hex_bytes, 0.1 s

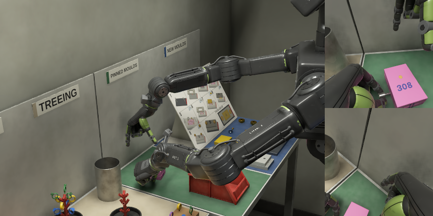R -109 726 1487, 13 96 -26, -92 22 33, 70, tips 15 -11 123, 15 105 124, 7 44 74, -10 40 66, -22 39 60. L -77 832 1395, 16 88 45, 97 -6 -23, 0, tips 15 -37 124, 16 -58 125, 7 -45 63, -10 -43 56, -22 -41 51. Base. Camera 847, -1 37 93, 100 4 0

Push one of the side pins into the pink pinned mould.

80080080080080080043280080080080080080080080080080080080080080080081780580E80281D804FFF800800800800800800800800800800800800800800800800800800
